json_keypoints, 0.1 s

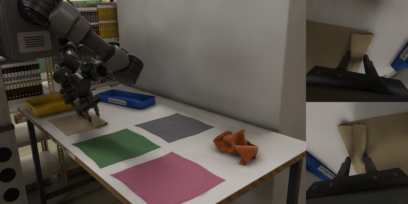R 313 -26 29, 33 25 -91, -94 0 -34, 39. L 313 90 29, 33 -24 -91, 94 0 34, 40. Base. Camera -282 -1322 514, 57 77 -29, 80 -60 -4
{"right": {"points": [273.3, -55.2, 138.4, 340.7, -25.7, 39.1, 284.9, -25.7, 18.9]}, "left": {"points": [272.9, 119.1, 138.3, 340.7, 89.8, 39.1, 284.5, 90.1, 18.6]}, "base": [0.0, 0.0, 0.000]}

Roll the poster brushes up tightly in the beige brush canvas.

{"right": {"points": [261.4, -54.2, 135.4, 340.1, -25.1, 44.6, 287.1, -25.1, 18.0]}, "left": {"points": [262.3, 119.4, 135.5, 340.5, 89.6, 44.5, 286.9, 89.7, 18.0]}}
